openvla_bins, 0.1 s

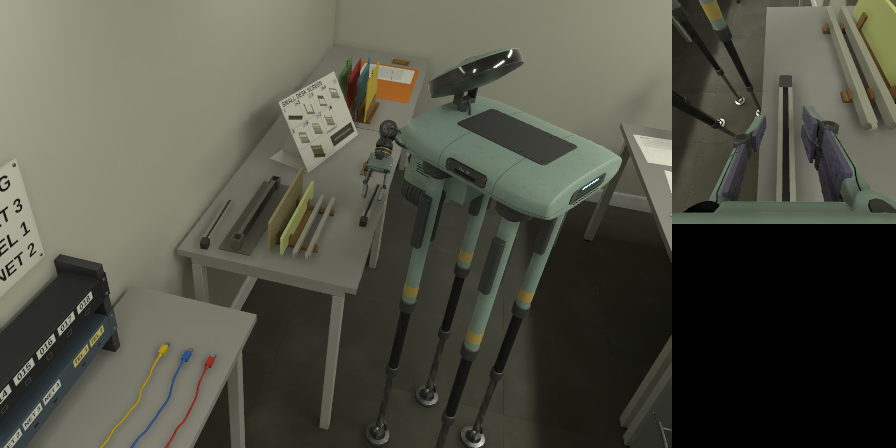R 134 -110 2057, -25 96 -14, -96 -22 18, 46. Base. Camera 1188, 8 -80 -59

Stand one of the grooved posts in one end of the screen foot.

129 124 133 128 128 128 98 128 128 128
